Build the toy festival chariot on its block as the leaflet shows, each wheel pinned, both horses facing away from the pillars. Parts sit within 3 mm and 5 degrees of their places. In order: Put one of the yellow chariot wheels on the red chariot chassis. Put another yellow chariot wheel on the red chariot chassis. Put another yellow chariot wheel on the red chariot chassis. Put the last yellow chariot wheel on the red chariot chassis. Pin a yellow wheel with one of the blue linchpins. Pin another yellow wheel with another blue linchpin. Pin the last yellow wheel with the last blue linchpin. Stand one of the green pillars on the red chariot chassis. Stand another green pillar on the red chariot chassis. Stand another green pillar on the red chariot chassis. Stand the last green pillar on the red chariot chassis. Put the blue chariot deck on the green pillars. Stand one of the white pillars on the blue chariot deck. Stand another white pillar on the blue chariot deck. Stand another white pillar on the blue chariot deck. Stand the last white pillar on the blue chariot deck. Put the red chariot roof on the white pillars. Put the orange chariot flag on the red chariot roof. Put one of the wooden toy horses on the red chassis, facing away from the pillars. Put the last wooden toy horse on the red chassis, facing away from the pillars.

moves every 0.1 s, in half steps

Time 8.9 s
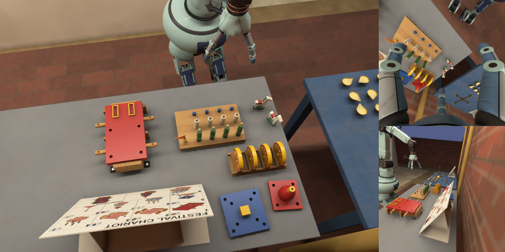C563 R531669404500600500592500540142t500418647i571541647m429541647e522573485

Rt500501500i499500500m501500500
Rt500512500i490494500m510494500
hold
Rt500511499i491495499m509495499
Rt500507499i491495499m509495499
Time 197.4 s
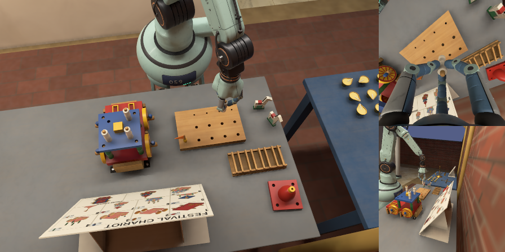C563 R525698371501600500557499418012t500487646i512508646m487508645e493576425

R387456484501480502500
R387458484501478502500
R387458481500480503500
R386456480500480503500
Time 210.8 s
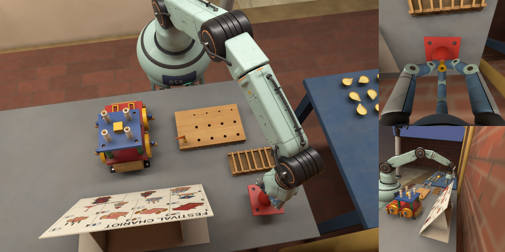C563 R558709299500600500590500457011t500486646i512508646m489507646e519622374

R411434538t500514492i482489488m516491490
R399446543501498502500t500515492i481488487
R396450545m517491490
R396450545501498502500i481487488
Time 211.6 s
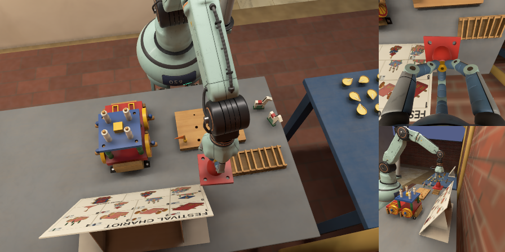C563 R515685318500600499591500459011t500487646i512508646m489507646e496589397

R395450543503496500500
R396450542
R398450541
R397450544501498502500
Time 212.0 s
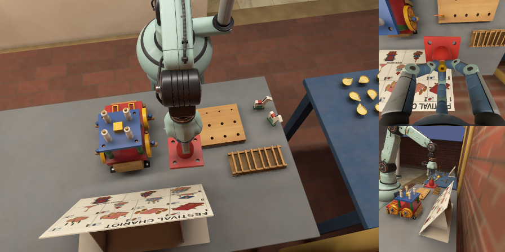C563 R492674327501600500592499461011t500487646i512508646m489507646e488581410

R396450542
R395450543501498502500
R396450542
R396450542501498502500
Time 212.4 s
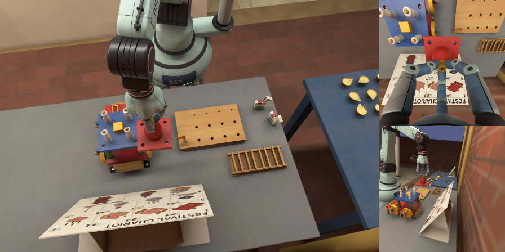C563 R469663337501600499593499462011t500487646i512508646m489507646e484577420

R398452541501498502500i481487487m516492490
R399456540501498502500
R407466536501498502500
R426496529
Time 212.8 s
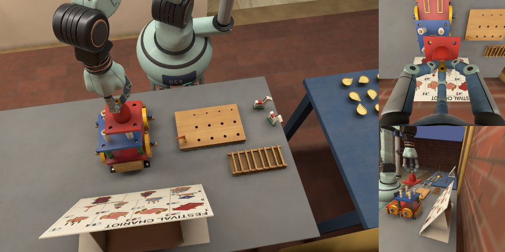C563 R450655345501600499593499463011t500487646i512508646m489507646e482576425

R452530519
R473542508
R491536502
R498520501
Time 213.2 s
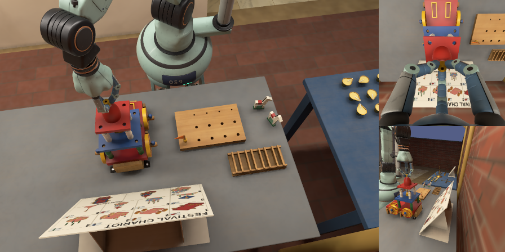C563 R441661349500600500593500464011t500487646i512508646m489507646e480576424

hold
R500500500
hold
hold
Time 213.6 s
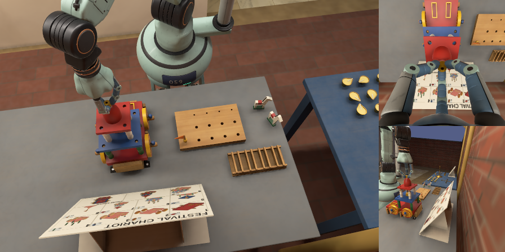C563 R441662349500600500593500464011t500487646i512508646m489507646e480576424

R499500498503498500500t499514492m516493491
R497502500504496499500
R497506500504496499500
R497508500
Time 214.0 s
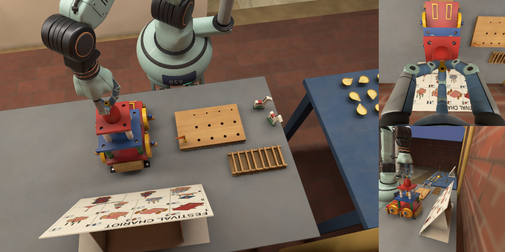C563 R440663349500600502594501466011t500487646i512508646m489507646e479577422

R500508500
R500510500
R500510500
R500510500
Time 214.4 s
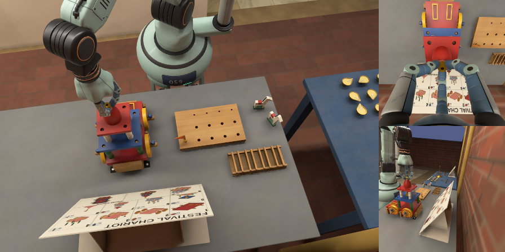C563 R440665349500600503594501466011t500487646i512508646m489507646e479577421

R500510500
R500510500
hold
Rt499514492i480486486m515492491
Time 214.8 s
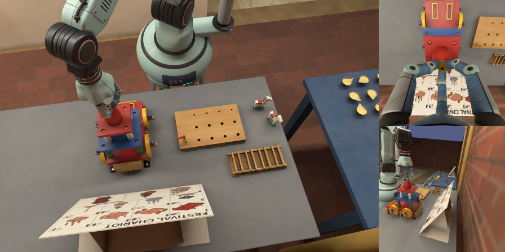C563 R440667349500600503594501466012t500486646i512508646m489507646e479577421

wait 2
Rt499507497i489493494m508496496
Rt500501500i500500501m501500500
Rt500498500i502501500m498501500
R500502500t500496500i503502500m497502500
Rt500494500i505502499m495503500
Rt500494500i505502499m494503500
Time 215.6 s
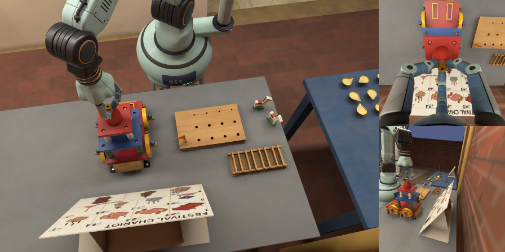C563 R440667349500600503594501466021t500481646i516510646m485509646e479577421

Ri504501500m496502500
Ri502500500
hold
hold
R500480500m499500500
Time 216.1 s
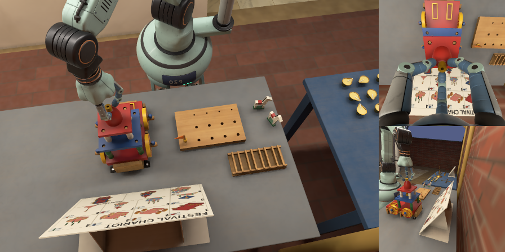C563 R440667349500600503594501466027t500478646i519511646m482511646e479577421

R500458500
R501436502
R506430501502502499500
R521454501502506499500
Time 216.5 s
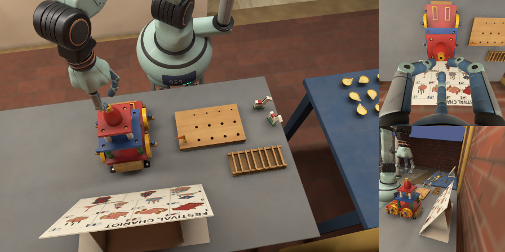C563 R441653349500600503594501465027t500478646i519511646m481511646e480576423

R540494502500510500500
R554538504498516501500
R565570505498520501500
R572586505500520500500
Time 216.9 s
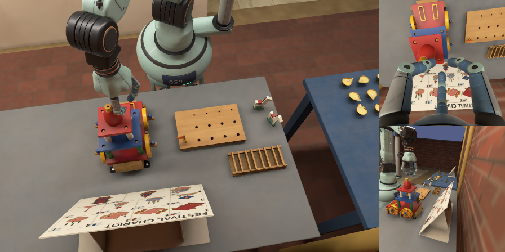C563 R454664350500600502588501453027t500478646i519511646m481511646e483575427

R575590505500522500500
R576592504497522500500
R578594506497522500500
R576592507499522498500
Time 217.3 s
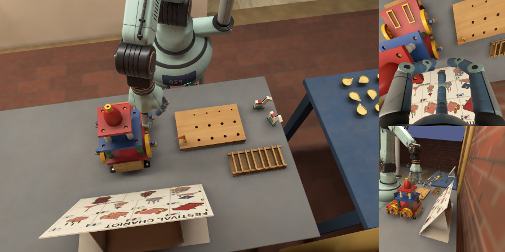C563 R469682350499600502581501441027t500478646i519511646m481511646e484576424

R576594507499522498500
R575592505497522500500
R575592505497522500500
R569584505499520498500
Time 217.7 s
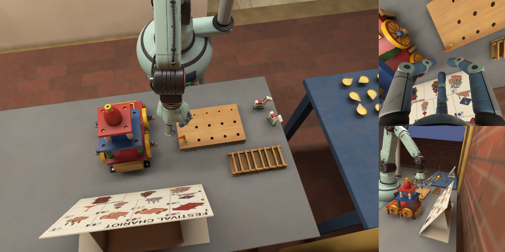C563 R488704352499600501568501427027t500478646i519511646m481511646e486579415

R558576503499516498500
R537560502499510498500
R516542501499506498500
R503522500
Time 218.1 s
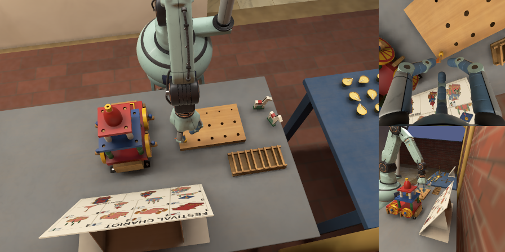C563 R495716352500600501563501422027t500478646i519511646m481511646e489584405

R500506500
hold
hold
R497520500500494500500
R496542501500490500500
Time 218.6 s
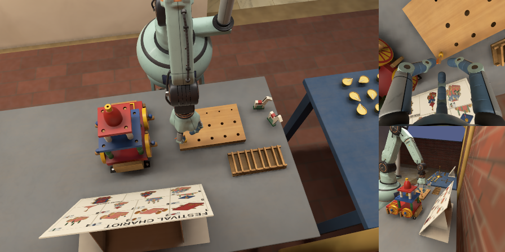C563 R494718352500600500564500423027t500478646i519511646m481511646e490585404

R498556501500492500500
R500558500
R500548500
R498532501
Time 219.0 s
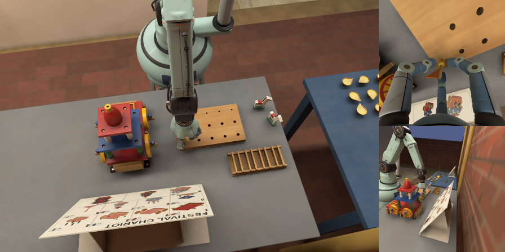C563 R494730352500600500567500425027t500478646i519511646m481511646e490591394

R498516501
hold
hold
Rt500504500i496498500m504498500
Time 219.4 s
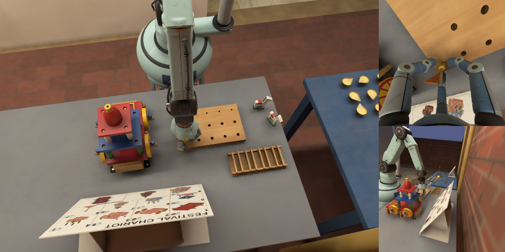C563 R494732352500600500566500425027t500478646i519511646m481511646e490592393

hold
Rt500504500
Rt500504500i496498500m504498500
Rt500504500i496498500m504498500
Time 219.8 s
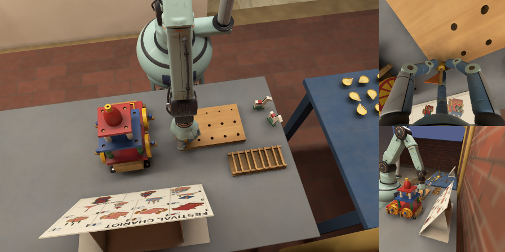C563 R494732352500600500566500425017t500484646i514508646m485509646e490592393

Rt500504500i496498500m504498500
Rt500504500i496498500m504498500
Rt500504500i496498500m504498500
Rt500502499i496498498m503498498
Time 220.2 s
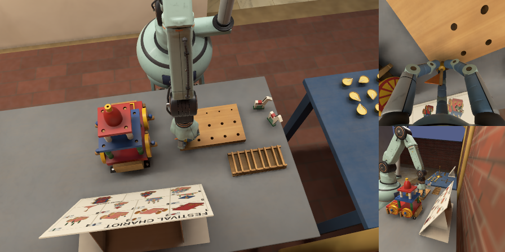C563 R494732352500600500566500425011t500487647i512507647m488507647e490592393

Rt500507496i489494493m510493493
Rt500512492i483490488m517490488
Rt500514492i482490488m518490488
Ri483490489
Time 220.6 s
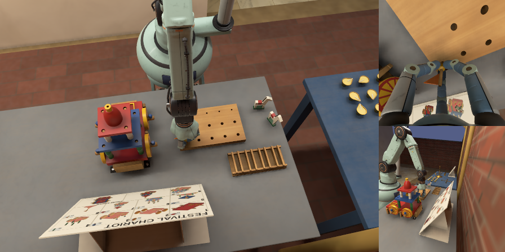C563 R494732352500600500566500425008t500488645i510506646m489506646e490592393

hold
hold
R500480500
R500456500
R500430500
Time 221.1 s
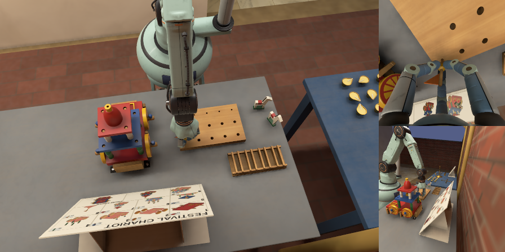C563 R494727352500600500566500425008t500488645i510506646m489506646e490589397

R497408500
R480394497
R462392497
R442400497500502503500
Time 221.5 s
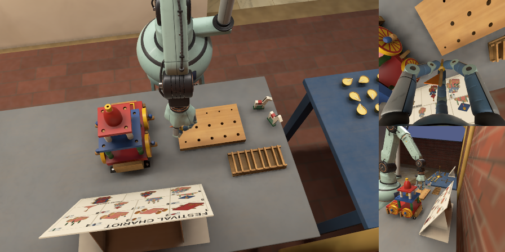C563 R491708352500600500567500425008t500488645i510506646m489506645e487580413

R428408495
R422410494501502504500
R421410493
R418410492501502504500
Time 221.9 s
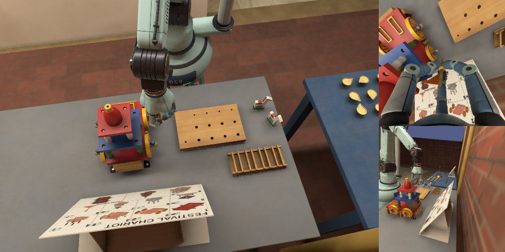C563 R475687351498600499565500424008t500488645i510506646m489506645e485576425

R420410494
R421412493501502504500
R421412493
R424414493501502504500
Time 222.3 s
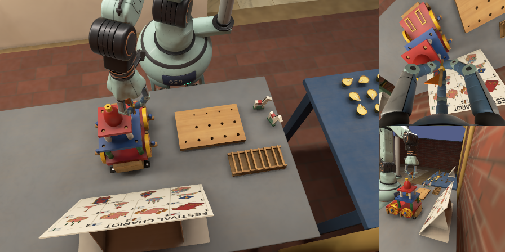C563 R456665350496600499564502423008t500488645i510506646m489506645e484575429

R427420493499502506500
R438444495
R451472495
R469502496
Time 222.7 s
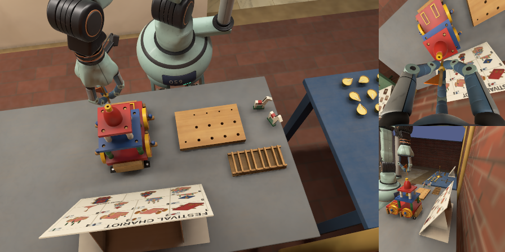C563 R443652349494600498563502423008t500488645i510506646m489506645e483575428

R488524497
R497520500
hold
hold
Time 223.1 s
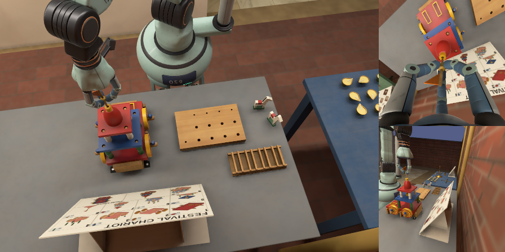C563 R440655349494600499563503423008t500488645i510506646m489506645e482575427

hold
R500502500498496501500
R501502502498492501500
R501502502500492500500
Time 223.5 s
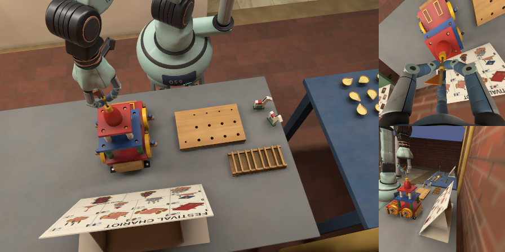C563 R441656349493600498566503425008t500488645i510506646m489506645e482575427

R500504500500492500500
R498508501
R498510501
R500510500
